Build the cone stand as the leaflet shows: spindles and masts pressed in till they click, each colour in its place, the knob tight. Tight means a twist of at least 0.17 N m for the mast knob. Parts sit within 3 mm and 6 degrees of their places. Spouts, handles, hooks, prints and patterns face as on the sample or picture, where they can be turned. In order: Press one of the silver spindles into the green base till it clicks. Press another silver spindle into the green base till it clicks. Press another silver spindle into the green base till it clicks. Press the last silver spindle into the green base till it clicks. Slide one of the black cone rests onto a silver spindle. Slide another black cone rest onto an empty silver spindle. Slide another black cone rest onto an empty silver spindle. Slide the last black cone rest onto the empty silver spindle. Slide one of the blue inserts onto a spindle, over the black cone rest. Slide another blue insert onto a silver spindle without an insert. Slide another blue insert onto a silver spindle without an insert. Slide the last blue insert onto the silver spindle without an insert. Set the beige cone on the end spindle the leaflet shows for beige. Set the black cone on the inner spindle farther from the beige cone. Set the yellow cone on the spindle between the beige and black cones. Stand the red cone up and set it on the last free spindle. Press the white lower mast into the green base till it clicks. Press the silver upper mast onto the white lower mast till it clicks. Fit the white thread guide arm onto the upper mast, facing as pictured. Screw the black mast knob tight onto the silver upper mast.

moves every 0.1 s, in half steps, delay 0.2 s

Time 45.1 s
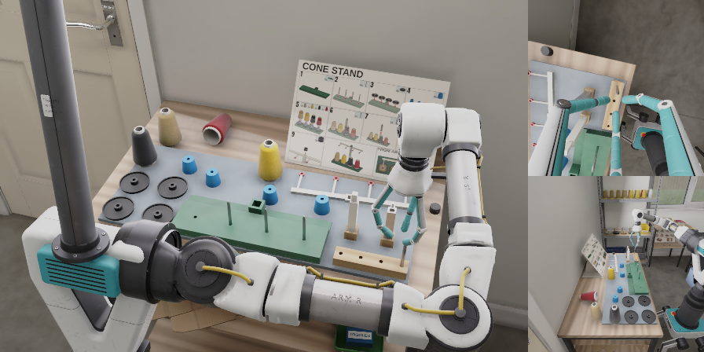C542 R566742467500600500443500418026t500481699i517510699m483510699e563698382

hold
hold
R499514499t500501500i498499500m502499500
R499532499t500503500i496498500m504498500
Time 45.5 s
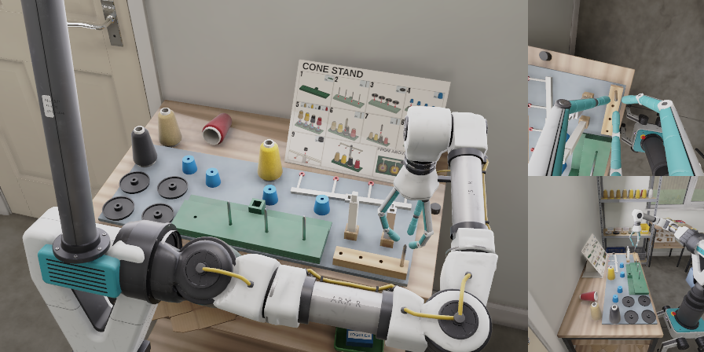C542 R567743467500600500443500418026t500481699i517510699m483510699e563699382

R497546497
R497546497t500503500i496498500m504498500
R496532499t500503500i497498500m504498500
Rt500503500i497498500m504498500
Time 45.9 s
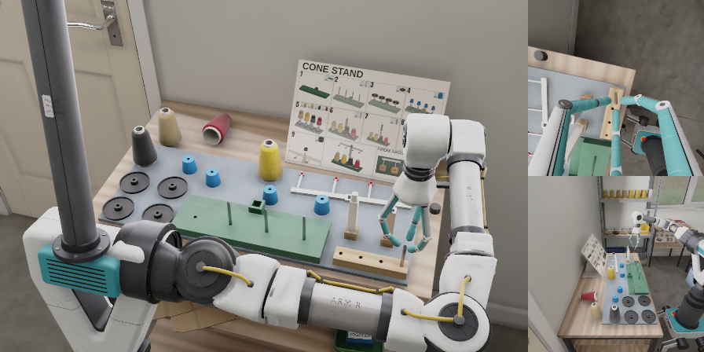C542 R567749467500600500443500418018t500484699i513508699m487508699e562700380

Rt500503500i497498500m504498500
R499500499t500503500i497498500m504497500
Rt500503500i497498500m504497500
Rt500503500i497498500m504497500
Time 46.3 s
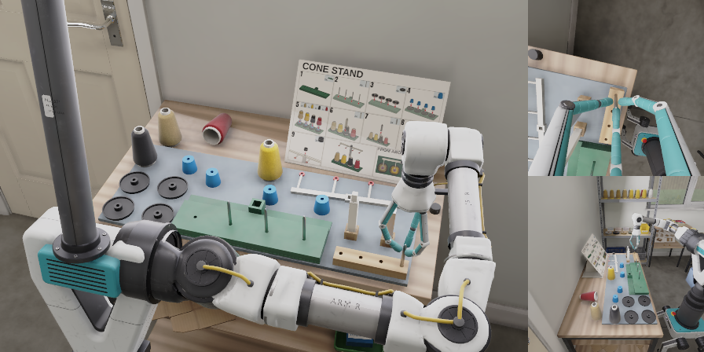C542 R567751467500600500443500418009t500488699i509505699m492505699e562700380

Rt500503500i496498500m500500501
R497494500t500501500i498499499m503499499
R497478500t500504498i493496497m508495496
R497458500t500503498i495497497m507496496
